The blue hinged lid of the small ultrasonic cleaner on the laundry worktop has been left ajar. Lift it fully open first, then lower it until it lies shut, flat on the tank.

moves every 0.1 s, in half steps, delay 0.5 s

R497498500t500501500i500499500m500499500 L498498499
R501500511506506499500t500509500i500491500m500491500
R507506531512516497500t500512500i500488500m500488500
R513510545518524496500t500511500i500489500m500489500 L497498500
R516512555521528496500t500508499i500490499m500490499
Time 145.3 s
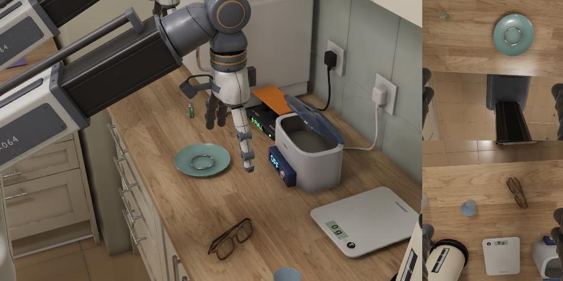C533 R500636471499600500464500593126t500425646i512574647m488574647e478584467 L467634587500600500536500407126t500575645i512426647m488426647e446584577

R516514558522530497500t500507500i500489500m500489500
R516516558522530497500t500506500i500489500m500489500
R516516558524530496500t500506500i500488500m500488500
R517514556524530496500t500507500i500489500m500489500
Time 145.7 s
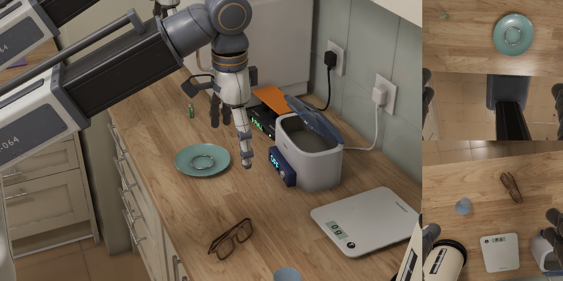C533 R502637476501600506471494596112t500435646i512564647m488564647e478585468 L467634587500600500536500407126t500575645i512426647m488426647e446584577

R516514555524530496500t500508500i500489500m500489500
R517516556524528496500t500508500i500495500m500495500
R517516556524528496500t500509500i500495500m500495500
R518516555524530496500t500509500
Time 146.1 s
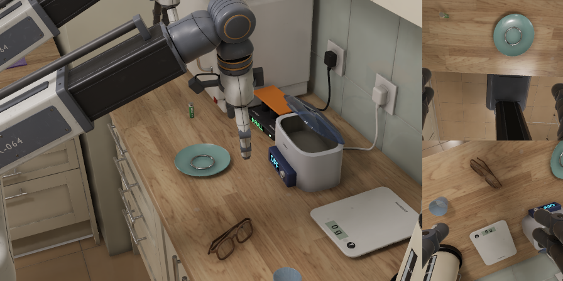C533 R506641489506598521493479598091t500443646i512551647m488551647e479589471 L467634587500600500536500407126t500575645i512426647m488426647e446584577

R517518556524530496500t500498500i500499500m500499500
R519518557524530496500t500505499i500493499m500493499
R520518556522530494500t500504500i500499500m500499500
R520518556522530494500t500508499i500495499m500495499
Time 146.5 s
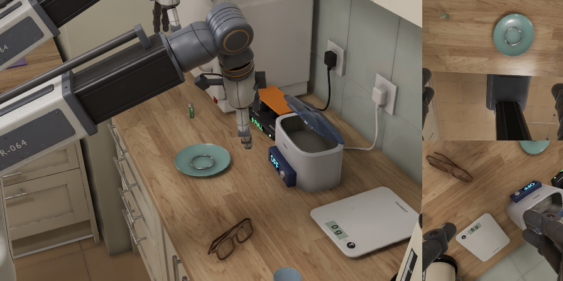C533 R510645501515592535513463592072t500452646i512541647m488541647e478594474 L467634587500600500536500407126t500575645i512426647m488426647e446584577

R520520556524530496500t500502500i500502500m500502500
R521518554524530496500
R522520553524530496500
R521520554524528496500
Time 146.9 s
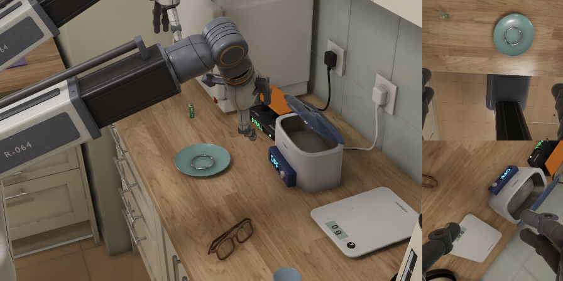C533 R516649516528584546534446577060t500459645i512536646m488536646e475604480 L467634587500600500536500407126t500575645i512426647m488426647e446584577

R522522553522528494500
R522522553522530494500
R522522553524530496500
R525524552524530496500
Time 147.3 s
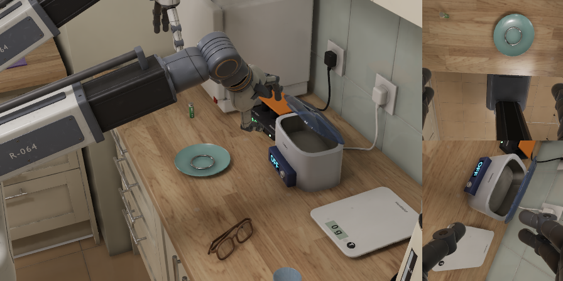C533 R521654528541575552548434558059t500461645i512537646m488537646e473612487 L467634587500600500536500407126t500575645i512426647m488426647e446584577

R523522546521528496500
R519518537518522496500
R512510524512514497500
R504504511
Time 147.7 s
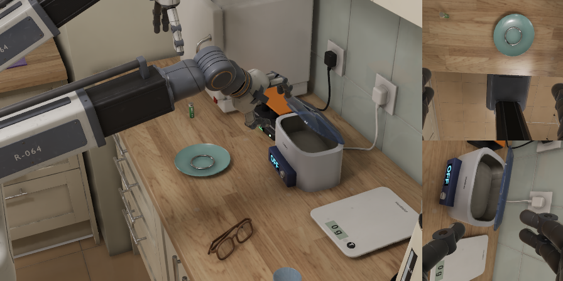C533 R527659540555564553556424534059t500461645i512537646m488537646e470621496 L467634588500600500536500407126t500575645i512426647m488426647e446584577

hold
hold
hold
hold
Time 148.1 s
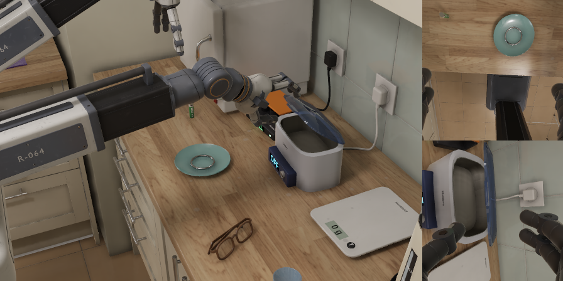C533 R532664548565556551558420515059t500461645i512537646m488537646e470629504 L467634588500600500536500407126t500575645i512426647m488426647e446584577

R498494496500502500500
hold
R497494498
hold
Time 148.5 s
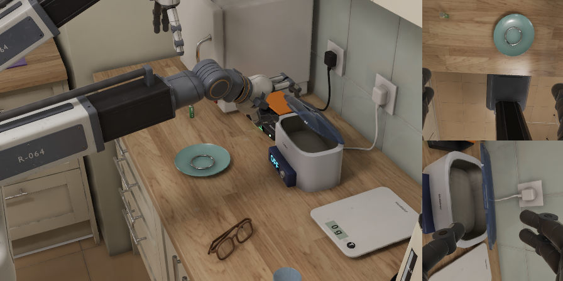C533 R532664548565556551558420514059t500461645i512537646m488537646e470629505 L467634588500600500536500407126t500575645i512426647m488426647e446584577

hold
R500500500
R513510503499500502500
R531522506500500503500
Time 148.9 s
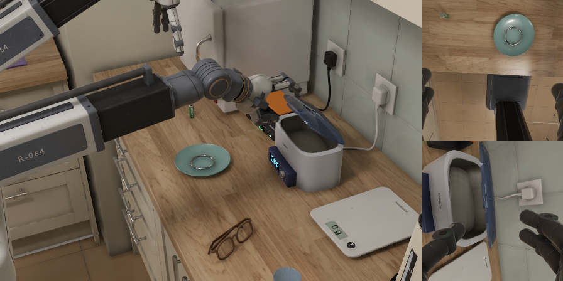C533 R532663548566556550558420514059t500461645i512537646m488537646e470629505 L467634588500600500536500407126t500575645i512426647m488426647e446584577

R547528511504502505500
R556530513505504506500
R556526513509504507500
R551518509512506507500
